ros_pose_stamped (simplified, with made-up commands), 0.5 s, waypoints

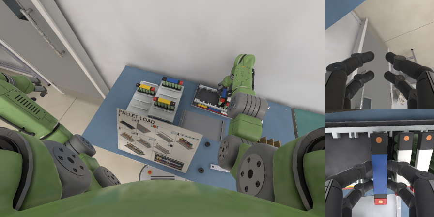R 590 -403 110, -1 -2 -100, -37 -93 2, 18, tips 18 -17 146, 18 17 146, -18 17 146, -18 -17 146. L 399 519 383, 38 32 -87, -65 76 0, 17, tips 18 16 146, 18 -17 147, -18 -17 146, -18 16 146. Base. Head 0 62. Camera 98 0 820, 47 0 -88, 0 -100 0
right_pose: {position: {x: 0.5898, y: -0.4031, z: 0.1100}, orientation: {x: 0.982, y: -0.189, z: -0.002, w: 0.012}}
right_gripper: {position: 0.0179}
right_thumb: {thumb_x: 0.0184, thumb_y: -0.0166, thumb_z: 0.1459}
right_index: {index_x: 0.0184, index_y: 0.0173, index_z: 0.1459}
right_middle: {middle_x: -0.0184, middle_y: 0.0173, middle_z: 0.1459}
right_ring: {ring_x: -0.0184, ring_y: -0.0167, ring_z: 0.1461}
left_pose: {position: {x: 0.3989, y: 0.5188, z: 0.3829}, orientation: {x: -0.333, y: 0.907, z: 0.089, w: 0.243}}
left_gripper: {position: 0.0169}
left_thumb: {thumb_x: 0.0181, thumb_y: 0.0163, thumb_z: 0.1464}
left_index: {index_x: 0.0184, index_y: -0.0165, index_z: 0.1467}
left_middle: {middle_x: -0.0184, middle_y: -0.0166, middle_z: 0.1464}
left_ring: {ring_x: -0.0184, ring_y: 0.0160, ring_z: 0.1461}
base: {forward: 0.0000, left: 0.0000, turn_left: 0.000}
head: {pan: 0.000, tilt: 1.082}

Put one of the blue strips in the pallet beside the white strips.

right_pose: {position: {x: 0.5909, y: -0.4023, z: 0.1010}, orientation: {x: 0.982, y: -0.189, z: 0.001, w: 0.007}}
right_gripper: {position: 0.0032}
right_thumb: {thumb_x: 0.0184, thumb_y: 0.0017, thumb_z: 0.1373}
right_index: {index_x: 0.0184, index_y: -0.0096, index_z: 0.1336}
right_middle: {middle_x: -0.0184, middle_y: -0.0087, middle_z: 0.1336}
right_ring: {ring_x: -0.0184, ring_y: 0.0100, ring_z: 0.1331}
left_pose: {position: {x: 0.3989, y: 0.5187, z: 0.3830}, orientation: {x: -0.333, y: 0.907, z: 0.089, w: 0.242}}
left_gripper: {position: 0.0170}
left_thumb: {thumb_x: 0.0181, thumb_y: 0.0158, thumb_z: 0.1465}
left_index: {index_x: 0.0184, index_y: -0.0166, index_z: 0.1466}
left_middle: {middle_x: -0.0184, middle_y: -0.0167, middle_z: 0.1463}
left_ring: {ring_x: -0.0184, ring_y: 0.0160, ring_z: 0.1460}
head: {pan: 0.003, tilt: 1.081}
